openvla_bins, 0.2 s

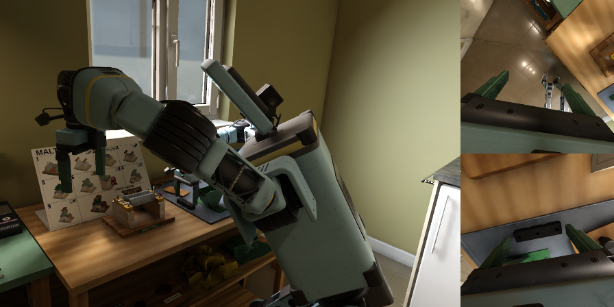R -189 190 1415, -6 96 27, -71 -24 66, 110. L -337 57 764, -7 96 28, 23 -25 94, 110. Base. Camera 627, 7 -96 -28

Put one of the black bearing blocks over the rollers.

128 139 132 128 128 128 254 128 128 128 128 128 128 255 128 128 128
